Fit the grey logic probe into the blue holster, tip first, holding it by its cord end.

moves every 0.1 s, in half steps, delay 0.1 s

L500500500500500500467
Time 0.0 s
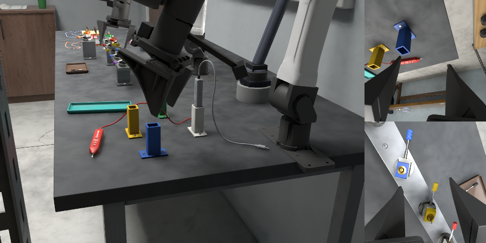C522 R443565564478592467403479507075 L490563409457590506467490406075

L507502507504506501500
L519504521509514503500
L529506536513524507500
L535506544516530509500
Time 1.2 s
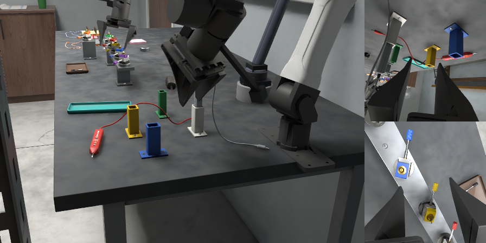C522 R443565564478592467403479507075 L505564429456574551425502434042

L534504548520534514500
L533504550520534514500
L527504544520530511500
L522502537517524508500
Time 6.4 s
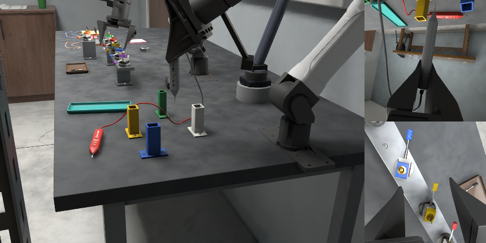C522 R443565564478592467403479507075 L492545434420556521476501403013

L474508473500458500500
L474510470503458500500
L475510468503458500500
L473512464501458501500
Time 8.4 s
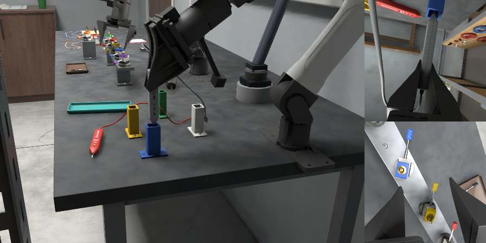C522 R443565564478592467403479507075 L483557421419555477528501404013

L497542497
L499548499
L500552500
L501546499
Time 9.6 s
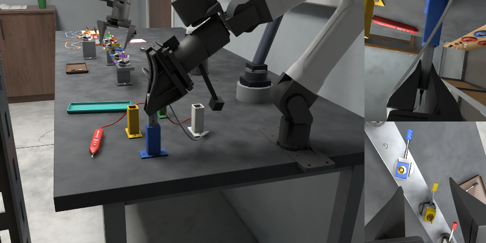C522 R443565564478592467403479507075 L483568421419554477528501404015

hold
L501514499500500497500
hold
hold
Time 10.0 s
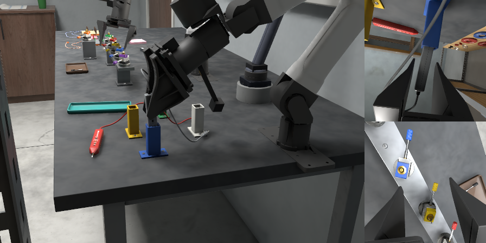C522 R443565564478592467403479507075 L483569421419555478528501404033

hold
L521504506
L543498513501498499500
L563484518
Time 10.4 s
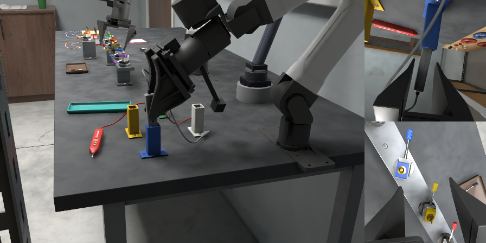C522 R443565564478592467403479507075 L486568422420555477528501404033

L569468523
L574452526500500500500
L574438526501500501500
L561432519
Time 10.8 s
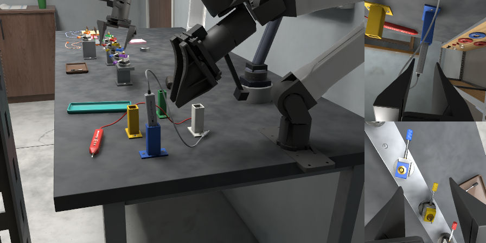C522 R443565563478592467403479507075 L499561426420556478527502404033

L549440513
L531462505
hold
L506490500
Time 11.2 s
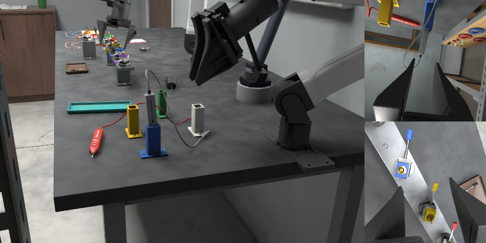C522 R443565564478592467403479507075 L505554428419555478527502404033

hold
hold
hold
hold
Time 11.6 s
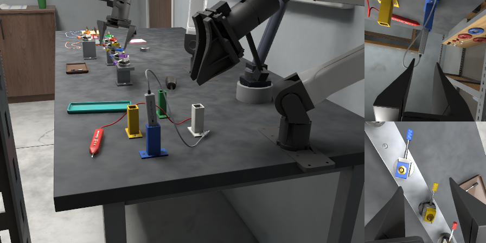C522 R443565564478592467403479507075 L506554428419555478527502404033

hold
hold
hold
hold
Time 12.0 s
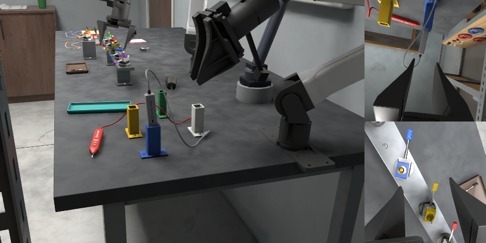C522 R443565564478592467403479507075 L506554428419555478527502404033

hold
hold
hold
hold
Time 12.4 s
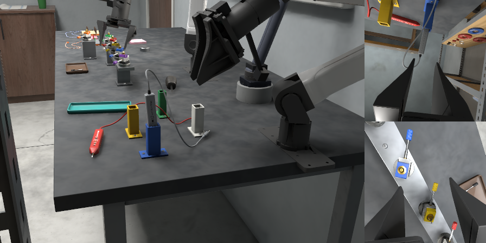C522 R443565564478592467403479507075 L506554428419555478527502404033

hold
hold
hold
hold
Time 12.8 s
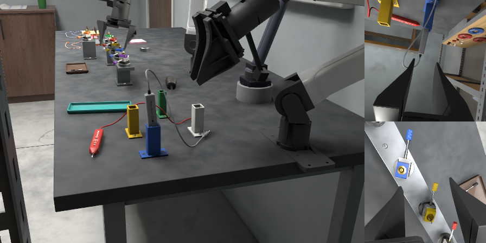C522 R443565564478592467403479507075 L506554428419555478527502404033

done
